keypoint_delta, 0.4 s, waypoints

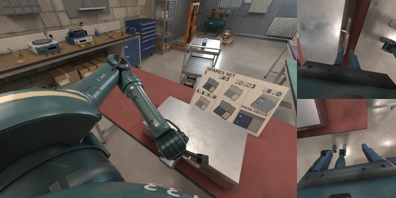R 358 380 -29, 10 98 15, 84 0 -54, 92. L 113 472 232, 27 90 34, -56 43 -71, 18. Base. Head 43 40. Camera 618, 0 64 77, 100 0 0

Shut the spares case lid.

R500500500485501509515501490 L515431518439519427494516497 B500500500 E500500
